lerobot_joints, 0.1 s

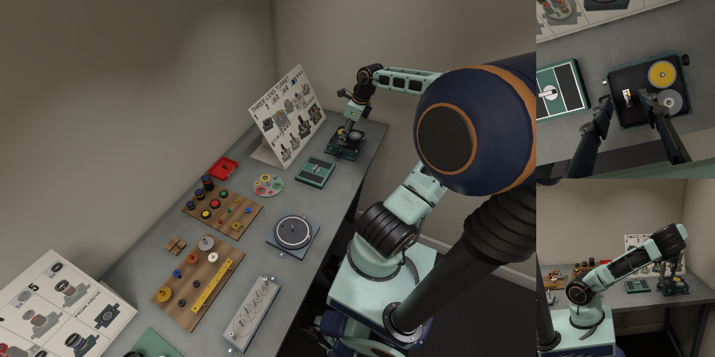R joints 115 55 79 97 130 -67 -27, 293 -456 95, 20 0 -98, 0 -100 0, 48. Torso joints 297. Base. Camera 49 408 809, 42 -53 -74, -84 -53 -10
{"j1.pos": 114.7, "j2.pos": 54.5, "j3.pos": 79.5, "j4.pos": 96.8, "j5.pos": 130.3, "j6.pos": -67.3, "j7.pos": -27.0, "grip.pos": 35, "t1.pos": 297.2, "forward.pos": 0.0, "left.pos": 0.0, "turn_left.pos": 0.0}

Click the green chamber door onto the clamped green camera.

{"j1.pos": 120.9, "j2.pos": 53.6, "j3.pos": 84.1, "j4.pos": 104.8, "j5.pos": 131.6, "j6.pos": -60.9, "j7.pos": -25.0, "grip.pos": 35, "t1.pos": 297.2, "forward.pos": 0.0, "left.pos": 0.0, "turn_left.pos": 0.0}
